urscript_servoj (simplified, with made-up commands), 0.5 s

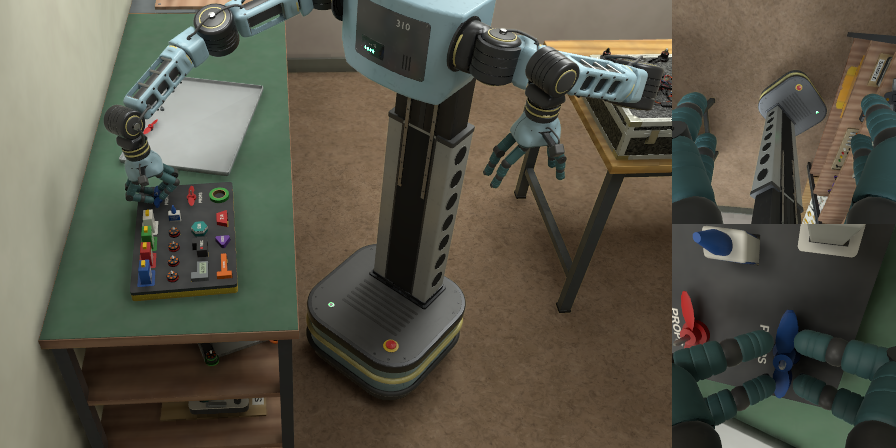R joints 75 31 -100 37 -72 74 -143, 576 -308 884, -10 18 -98, 82 -55 -19, 12, tips 19 -14 109, 19 14 109, -19 14 109, -19 -14 109. L joints 98 118 -68 135 -71 112 -17, 235 422 1173, 0 0 -100, 80 -60 0, 112, tips 19 66 131, 19 -66 131, -19 -66 131, -19 66 131. Torso joints 786. Base. Camera 1289 816 2046, -56 -45 -70, -65 76 3
right: servoj([1.3127, 0.5365, -1.7445, 0.6494, -1.2603, 1.2946, -2.4939])
right: rq_move(227)
right: set_thumb([0.019, -0.014, 0.109])
right: set_index([0.019, 0.014, 0.109])
right: set_middle([-0.019, 0.014, 0.109])
right: set_ring([-0.019, -0.014, 0.109])
left: servoj([1.7032, 2.0664, -1.1891, 2.3603, -1.2471, 1.9625, -0.3027])
left: rq_move(0)
left: set_thumb([0.019, 0.066, 0.131])
left: set_index([0.019, -0.066, 0.131])
left: set_middle([-0.019, -0.066, 0.131])
left: set_ring([-0.019, 0.066, 0.131])
set_torso([0.786])
set_base([0.000, 0.000, 0.0000])

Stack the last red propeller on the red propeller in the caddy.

right: servoj([1.3593, 0.6898, -1.7584, 0.8657, -1.2863, 1.2768, -2.3873])
right: rq_move(210)
right: set_thumb([0.019, -0.018, 0.109])
right: set_index([0.019, 0.018, 0.109])
right: set_middle([-0.019, 0.018, 0.109])
right: set_ring([-0.019, -0.018, 0.110])
left: servoj([1.7040, 2.0676, -1.1879, 2.3623, -1.2459, 1.9631, -0.3018])
